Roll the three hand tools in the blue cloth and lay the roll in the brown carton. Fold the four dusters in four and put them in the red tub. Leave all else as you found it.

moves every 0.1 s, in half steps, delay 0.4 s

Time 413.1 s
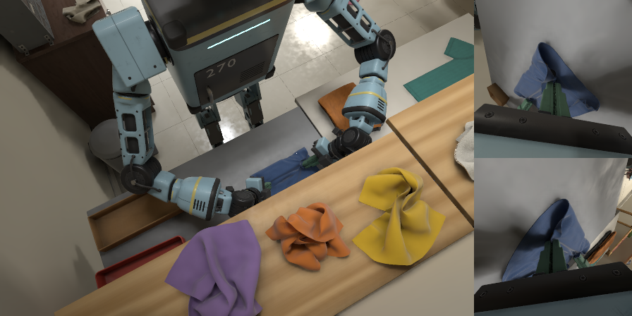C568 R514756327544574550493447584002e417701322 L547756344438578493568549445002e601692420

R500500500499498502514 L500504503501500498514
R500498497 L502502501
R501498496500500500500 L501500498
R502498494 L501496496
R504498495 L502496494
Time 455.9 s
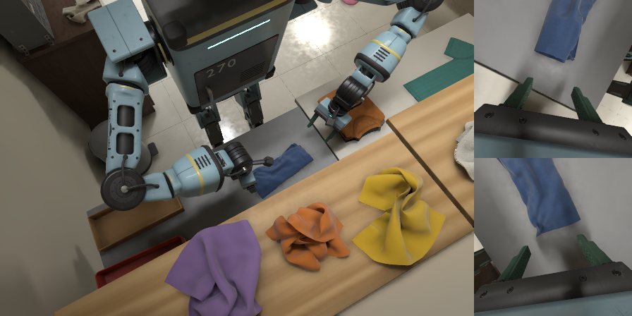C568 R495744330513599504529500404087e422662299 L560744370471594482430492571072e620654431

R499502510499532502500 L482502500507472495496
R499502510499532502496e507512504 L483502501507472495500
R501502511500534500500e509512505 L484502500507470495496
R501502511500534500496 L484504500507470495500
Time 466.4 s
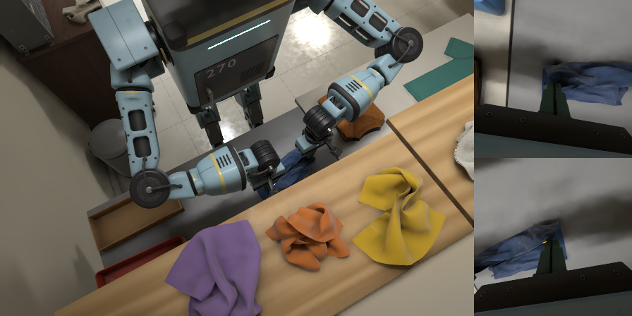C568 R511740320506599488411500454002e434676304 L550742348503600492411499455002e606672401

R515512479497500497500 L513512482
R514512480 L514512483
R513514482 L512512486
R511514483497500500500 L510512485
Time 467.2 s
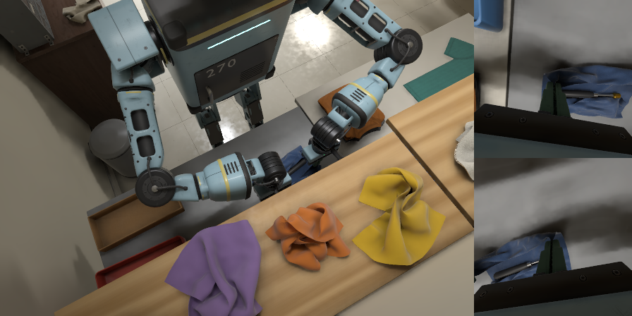C568 R516744312508599486411500454002e437677305 L555745341503600493411499455002e605672399

R507520488 L509518489
R507520488e509502502 L507520488
R507522488e510502503 L506522490502500501500
R507524488e509506505 L508522491
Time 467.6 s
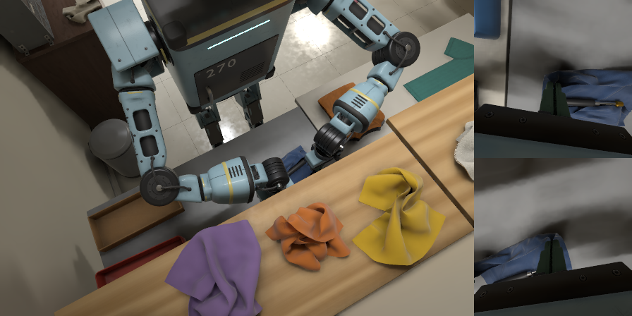C568 R518749308507599485411500454002e439678306 L557749338502600495411500455002e604673398

R506526490 L508522491502500501500
R505526491 L505524494
R504514495 L504514495
L501504498
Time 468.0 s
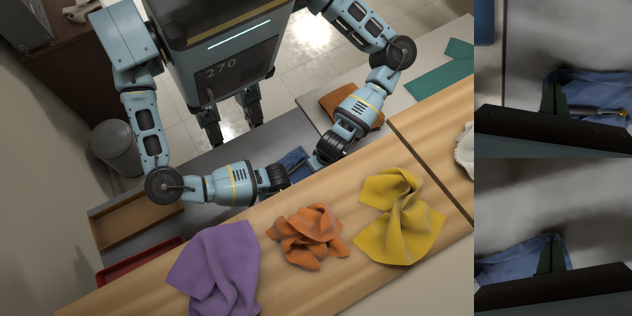C568 R520753306508599485411500454002e441679307 L559754336501600496411499455002e602675397

hold
hold
R500500500500500500522 L500500500501500498522
hold
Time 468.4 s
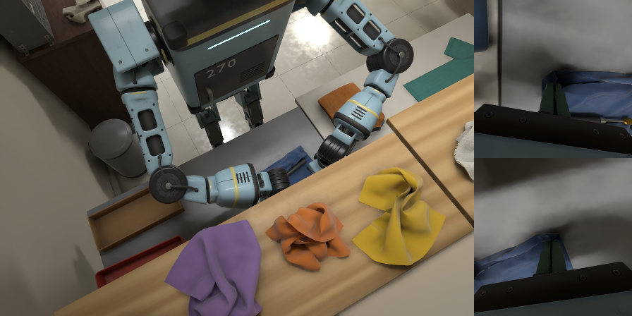C568 R521758304508599485411500454002e443681308 L560758334501600496411499455002e601677396

L500500500500500500500
hold
R500500500
hold
hold
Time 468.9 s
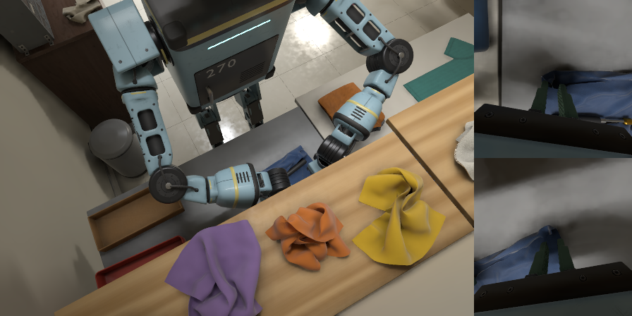C568 R521758304508599485411500454023e443681308 L560758334502600497411500455024e601677396

hold
hold
hold
hold
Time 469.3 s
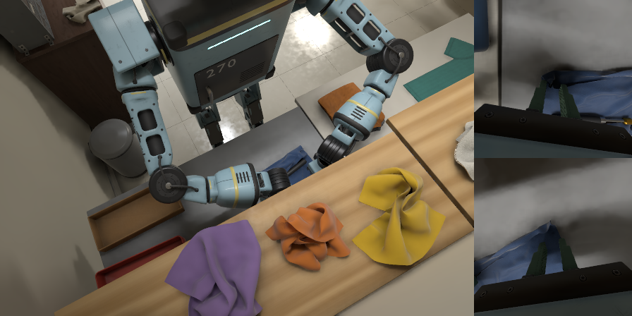C568 R521758304508599485411500454024e443681308 L560758334501600497411500455024e601677396

R497478503497500497508 L499478502497500500508
R492458509495500496500 L498460506496500499500
R489460517 L494462513497500497500e515478507
R485476524502500501500 L488474521498500499500
R481482531505500504500 L483482530
R476486538507500504500 L479486540502500501500
R475492542509500505500 L476492545
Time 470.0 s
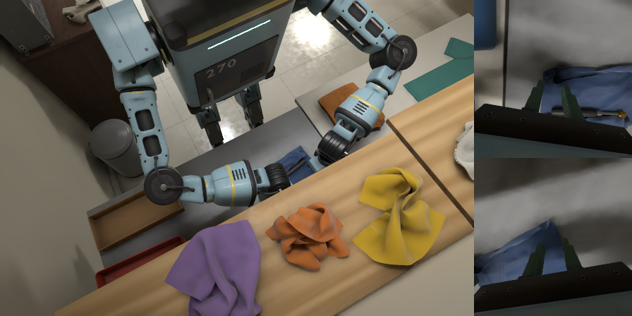C568 R521753305509598483411500454032e441679307 L560753335502600495411499455032e603675397

R474496543509500505500e488500498 L474496543504500501500
R474502543510502506500e490500499 L475500542506500502500
R474504543513500506500e492504501 L476502538506500502500
R476508545515500507500 L478508536506500502500
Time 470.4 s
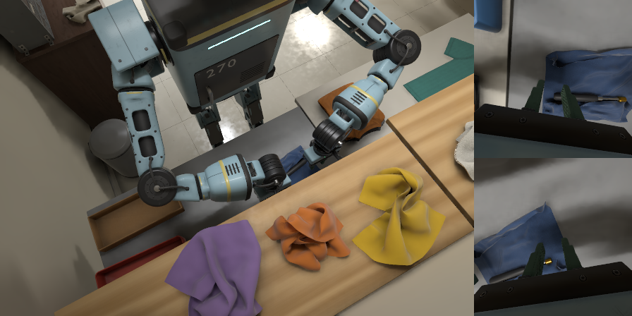C568 R516748313507599486411500454032e437678306 L556748343502600495411499455032e605673400

R477510543515500507500 L479510534505500504500
R485506527509500505500 L488506521
R496502507
hold
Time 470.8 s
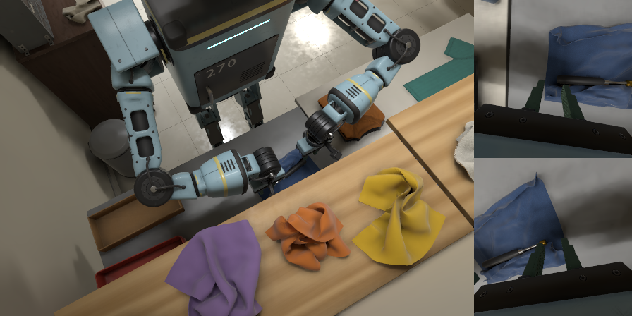C568 R510748322503600495411500454032e435679306 L550749352501600498411500455032e606674402

hold
R500504500502500494496 L501504498498500506496
R500506500505500488500 L504508498494500513500
R500508500507500485496 L506510500491500516500
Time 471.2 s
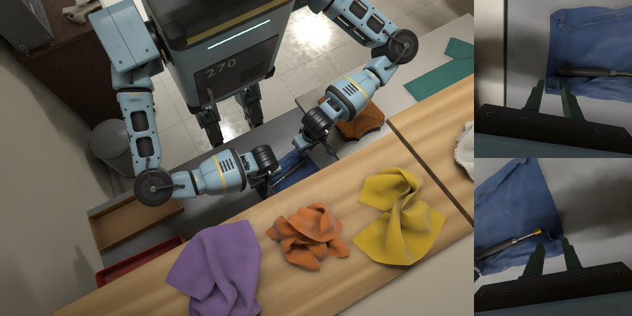C568 R507750327500600500411500455032e434681306 L548750355499600499411499455032e606676404

R501508498507500485500 L506508500490500518500e517494533
R501510498506500487500 L503508497490500518500
R502510501507500488500 L501510496491500516500
R502510501507500488500 L500510497491500516500
